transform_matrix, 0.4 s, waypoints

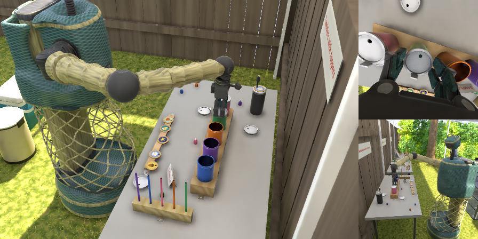R 805 -39 167, 1 0 -100, 9 -100 0, 65. Base. Camera 1065 -1313 1147, -27 73 -63, 94 34 -1
matrix: 0.996 0.092 0.007 0.805 0.092 -0.996 0.000 -0.039 0.007 0.001 -1.000 0.167; gripper: 0.065
base: 0.000 0.000 0.000

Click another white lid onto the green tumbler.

matrix: 0.996 0.092 0.006 0.805 0.092 -0.996 -0.002 -0.039 0.006 0.003 -1.000 0.165; gripper: 0.083
